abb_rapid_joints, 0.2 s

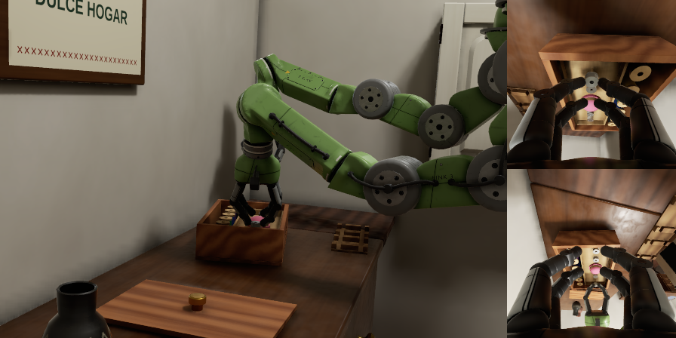R joints 13 48 48 12 135 154 -83, 641 -247 170, -7 33 -94, -98 -22 0, 26, tips 19 -21 147, 18 21 147, -18 21 146, -18 -21 147. L joints -13 10 56 54 145 141 -21, 571 4 92, 8 -34 -94, 98 22 0, 17, tips 18 16 146, 18 -16 146, -18 -13 146, -18 12 145. Torso joints 829. Base. Camera 213 1164 359, 30 -94 -14, -95 -31 5
T_ROB_R: MoveAbsJ [13.0,47.8,48.1,11.7,134.9,153.7,-83.3], vmax, fine, tool0;
T_ROB_R: g_MoveTo 26.4;
T_ROB_R: Set_thumb [18.7,-21.1,147.1];
T_ROB_R: Set_index [18.4,21.3,147.0];
T_ROB_R: Set_middle [-18.4,20.5,146.3];
T_ROB_R: Set_ring [-18.4,-21.0,146.6];
T_ROB_L: MoveAbsJ [-13.0,9.7,56.4,53.6,144.8,140.7,-20.9], vmax, fine, tool0;
T_ROB_L: g_MoveTo 16.7;
T_ROB_L: Set_thumb [18.4,16.3,146.3];
T_ROB_L: Set_index [18.4,-16.4,146.5];
T_ROB_L: Set_middle [-18.4,-12.9,145.6];
T_ROB_L: Set_ring [-18.4,11.8,145.4];
Set_torso [828.8];
Set_base [0.0,0.0,0.0];

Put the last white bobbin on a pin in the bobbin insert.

T_ROB_R: g_MoveTo 26.6;
T_ROB_R: Set_thumb [18.7,-21.9,147.1];
T_ROB_R: Set_index [18.4,21.4,146.9];
T_ROB_R: Set_middle [-18.4,20.9,146.4];
T_ROB_R: Set_ring [-18.4,-20.7,146.7];
T_ROB_L: MoveAbsJ [-12.9,9.4,55.0,54.4,146.0,139.0,-20.0], vmax, fine, tool0;
T_ROB_L: g_MoveTo 2.0;
T_ROB_L: Set_thumb [18.4,13.9,145.6];
T_ROB_L: Set_index [18.4,-13.3,145.6];
T_ROB_L: Set_middle [-18.4,-12.5,145.2];
T_ROB_L: Set_ring [-18.4,11.6,145.4];
Set_base [0.0,0.1,0.0];
